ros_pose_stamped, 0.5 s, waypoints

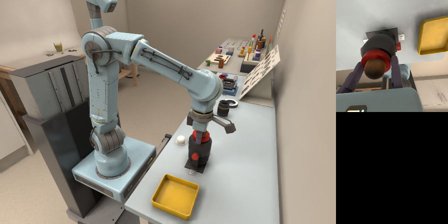R 457 24 131, 0 0 -100, 7 -100 0, 63. Camera 567 -452 538, -36 77 -53, 90 43 0
pose: {position: {x: 0.4571, y: 0.0243, z: 0.1309}, orientation: {x: 0.999, y: 0.036, z: -0.002, w: 0.001}}
gripper: {position: 0.0634}

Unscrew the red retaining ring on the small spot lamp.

pose: {position: {x: 0.4732, y: 0.0338, z: 0.1310}, orientation: {x: 0.941, y: 0.338, z: -0.001, w: 0.001}}
gripper: {position: 0.0481}
